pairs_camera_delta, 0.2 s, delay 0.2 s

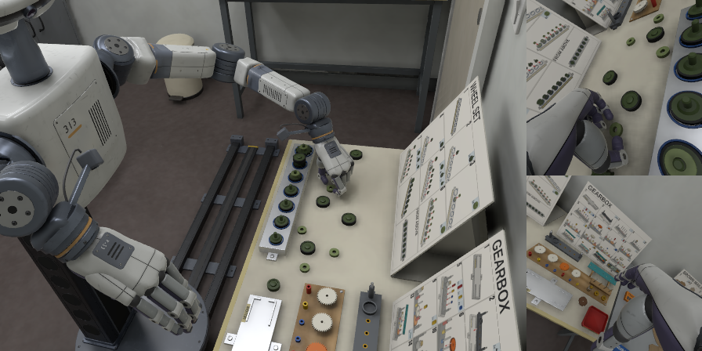R -149 170 636, 9 74 67, 96 11 -26, 96, tips 15 -12 123, 21 106 124, 4 106 125, -13 107 122, -28 104 102. L 181 36 1238, 9 74 67, -49 -55 67, 16, tips 17 -25 106, 17 -69 107, 7 -44 74, -10 -40 66, -22 -39 60. Base. Camera 872, -9 -74 -67

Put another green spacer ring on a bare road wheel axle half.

R: position x=+0 y=+0 z=+0 | L: position x=+1 y=+6 z=+5 rotation rx=+0.0 ry=+0.0 rz=-0.1 grip=-7 thumb thumb_x=+0 thumb_y=-5 thumb_z=+0 index index_x=+0 index_y=+6 index_z=+0 middle middle_x=+0 middle_y=+0 middle_z=+0 ring ring_x=+0 ring_y=+0 ring_z=+0 little little_x=+0 little_y=+0 little_z=+0
